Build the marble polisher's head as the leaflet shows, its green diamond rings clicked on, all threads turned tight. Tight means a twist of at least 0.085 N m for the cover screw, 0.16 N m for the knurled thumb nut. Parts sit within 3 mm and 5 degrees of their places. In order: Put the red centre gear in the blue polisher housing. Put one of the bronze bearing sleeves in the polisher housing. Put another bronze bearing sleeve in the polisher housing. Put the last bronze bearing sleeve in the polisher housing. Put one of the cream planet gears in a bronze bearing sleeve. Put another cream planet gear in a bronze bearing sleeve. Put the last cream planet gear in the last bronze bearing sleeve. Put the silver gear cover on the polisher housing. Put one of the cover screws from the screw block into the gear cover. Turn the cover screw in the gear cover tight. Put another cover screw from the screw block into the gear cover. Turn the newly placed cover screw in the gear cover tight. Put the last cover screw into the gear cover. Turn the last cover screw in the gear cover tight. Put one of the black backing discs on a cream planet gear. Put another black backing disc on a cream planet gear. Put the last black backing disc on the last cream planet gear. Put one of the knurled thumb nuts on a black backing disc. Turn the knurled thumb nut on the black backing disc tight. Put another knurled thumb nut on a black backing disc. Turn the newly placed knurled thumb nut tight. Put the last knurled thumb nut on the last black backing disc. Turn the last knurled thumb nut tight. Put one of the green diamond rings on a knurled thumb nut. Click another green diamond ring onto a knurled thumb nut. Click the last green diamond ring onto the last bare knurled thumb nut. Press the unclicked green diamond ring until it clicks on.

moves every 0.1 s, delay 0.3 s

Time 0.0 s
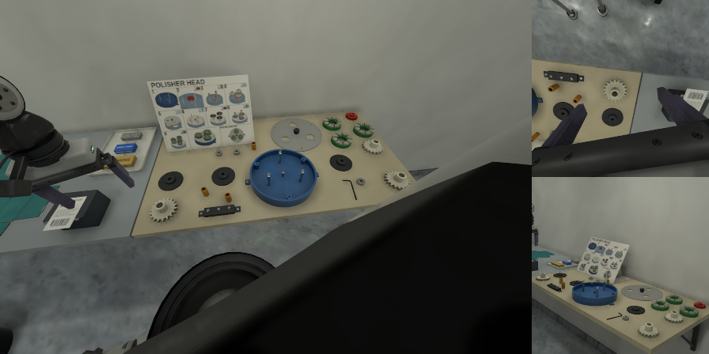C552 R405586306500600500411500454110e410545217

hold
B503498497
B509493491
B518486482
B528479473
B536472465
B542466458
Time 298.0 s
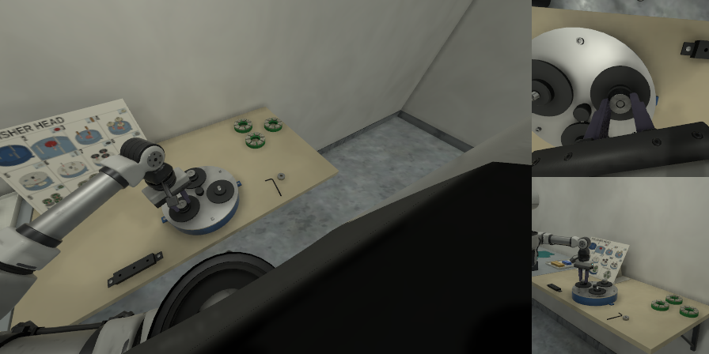C552 R430628322500600500427500432031e401568235

R500500500500546501500
R500500500500524500500
hold
hold
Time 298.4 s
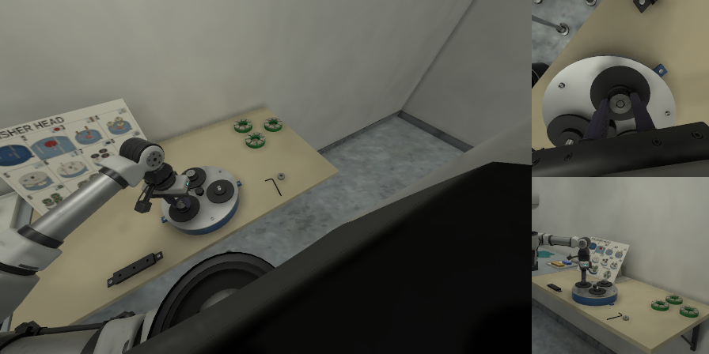C552 R430628321500600500400500506031e401570235

R500500500500501500500
hold
R500500500500501500510
hold
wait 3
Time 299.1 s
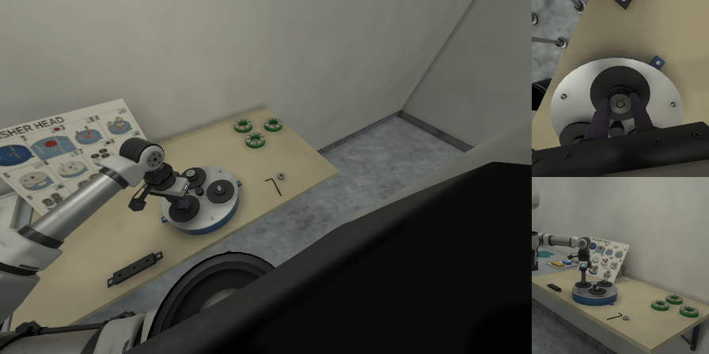C552 R430628322500600500402500518030e400570235

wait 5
R500501500
hold
hold
hold
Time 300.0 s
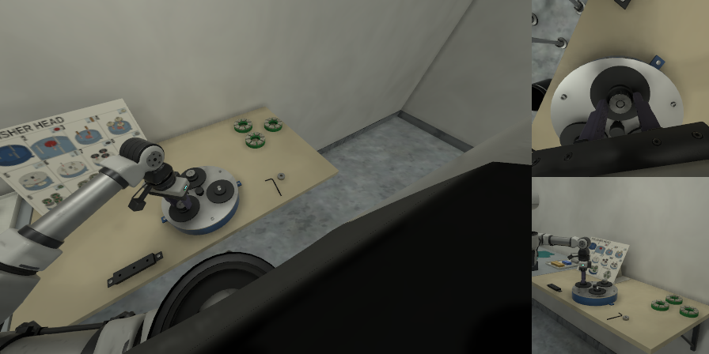C552 R430628322500600500402500519040e400570235

R501483501500499500500
R504467502500496500500
R515461507500486500500
R526465514500476500520
R535478519500468500500
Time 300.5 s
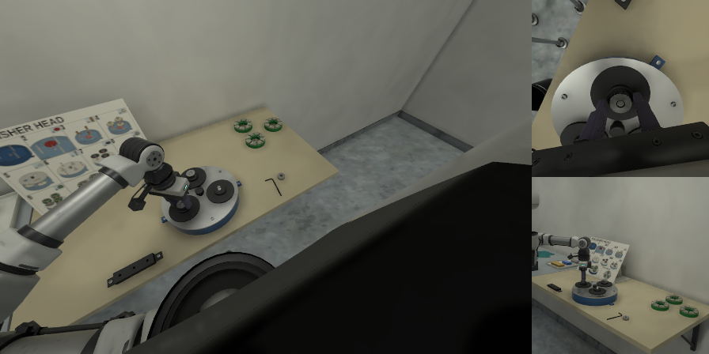C552 R430625322500600500402500518040e401569235

R540492521500463499500
R542503522500461499500
R542508522500461499500
R542511522500461500500
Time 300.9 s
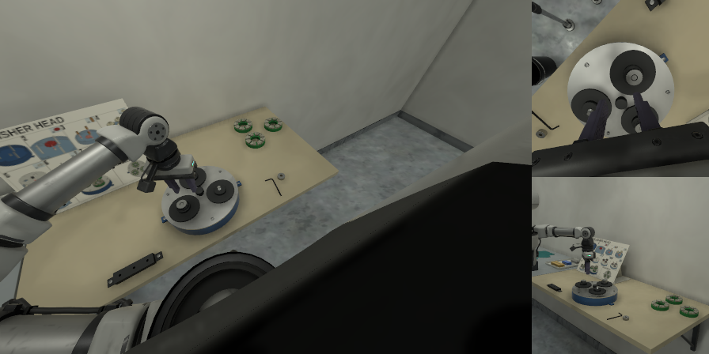C552 R440611327499600501401499487040e401559245

R542511522500461500500
R541512522500460499500
R541512522500460499500
R541511522500461500500
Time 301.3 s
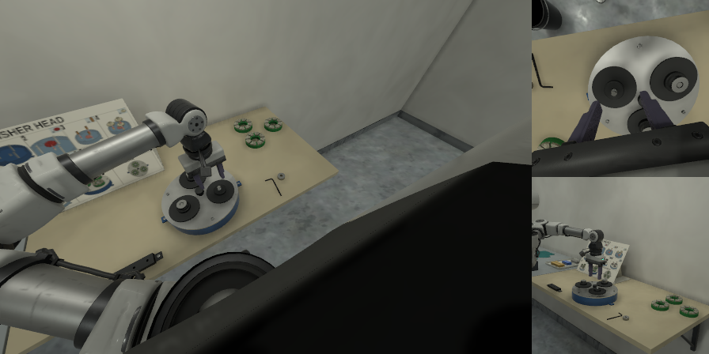C552 R458614336499600500424499435060e404552263

R542511522501461500500
R542511522501461500500
R542512522500461500500
R542512522500461499500
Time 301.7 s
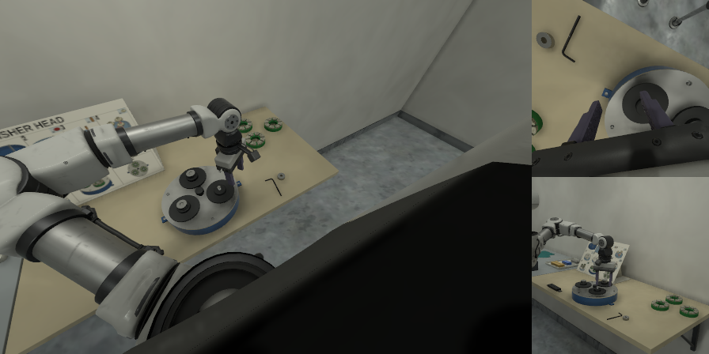C552 R476619345499600499472499404060e412549283

R542512522501461499500
R541513522501461500500
R540515522500462500500
R535516518500467500500
